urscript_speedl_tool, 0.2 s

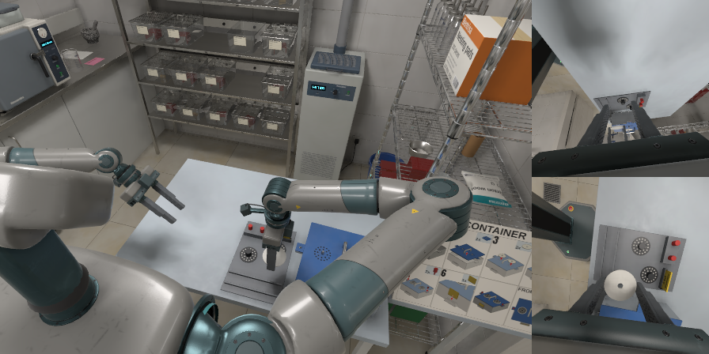R 40 785 509, -1 100 0, 25 0 97, 72. L -281 754 645, 69 70 -18, 25 0 97, 50. Base. Camera 912, 1 68 74, 100 -2 0

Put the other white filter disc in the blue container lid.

speedl(in_tool([-0.150, 0.078, -0.027, 0.00, 0.00, 0.00]), a=5) # right
rq_move(115) # right
speedl(in_tool([0.000, 0.000, 0.000, 0.00, 0.00, 0.00]), a=5) # left
rq_move(155) # left
set_base([0.000, 0.000, 0.00])
